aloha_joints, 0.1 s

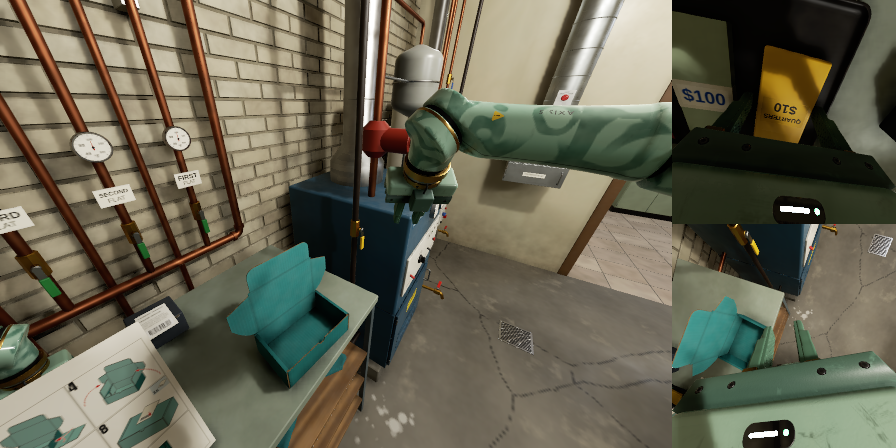R joints 123 24 -102 87 -117 93 35, 572 -104 1266, 48 0 -88, 1 -100 1, 28. L joints 83 74 -128 57 -77 57 14, 339 663 868, 0 1 -100, 83 -55 0, 83. Torso joints 412. Base. Head 5 28. Camera 134 8 1477, 88 8 -47, 9 -100 0
[1.447, 1.291, -2.230, 0.989, -1.339, 1.000, 0.251, 0.75, 2.140, 0.417, -1.783, 1.520, -2.047, 1.625, 0.606, 0.25, 0.412, 0.000, 0.000, 0.000, 0.086, 0.489]

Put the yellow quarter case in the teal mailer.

[1.449, 1.292, -2.230, 0.992, -1.342, 1.000, 0.253, 0.75, 2.139, 0.417, -1.783, 1.519, -2.046, 1.625, 0.606, 0.25, 0.412, 0.000, 0.000, 0.000, 0.085, 0.490]
